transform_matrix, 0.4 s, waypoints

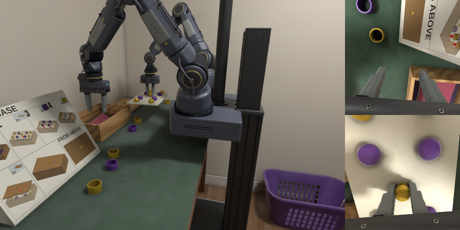R 406 -281 137, 0 0 -100, -100 -4 0, 23. L 453 233 186, -1 0 -100, 100 1 -1, 58. Base. Camera -73 1022 464, 23 -92 -32, -97 -25 2
right matrix: 0.044 -0.999 -0.001 0.406 -0.999 -0.044 0.000 -0.281 -0.001 0.001 -1.000 0.137; gripper: 0.023
left matrix: -0.015 1.000 -0.007 0.453 1.000 0.015 0.003 0.233 0.003 -0.007 -1.000 0.186; gripper: 0.058
base: 0.000 0.000 0.000

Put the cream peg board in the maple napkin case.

right matrix: 0.033 -0.999 0.003 0.493 -0.999 -0.033 0.004 -0.146 -0.004 -0.003 -1.000 0.141; gripper: 0.014
left matrix: -0.015 1.000 -0.007 0.453 1.000 0.015 0.002 0.234 0.002 -0.007 -1.000 0.186
base: 0.000 0.000 0.001
